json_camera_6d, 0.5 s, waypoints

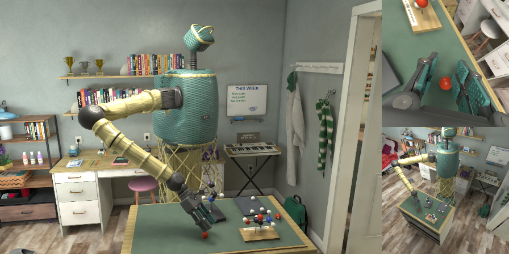R 75 424 1153, 63 76 -15, -49 23 -84, 36. Camera 769, -1 -97 -25
{"arm": {"position": [0.075, 0.424, 1.153], "rotation": [0.607, -0.604, -0.516, -0.487, 0.231, -0.842], "gripper": 0.036}}

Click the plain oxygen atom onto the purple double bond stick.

{"arm": {"position": [0.064, 0.458, 1.151], "rotation": [0.603, -0.605, -0.519, -0.490, 0.232, -0.840], "gripper": 0.036}}
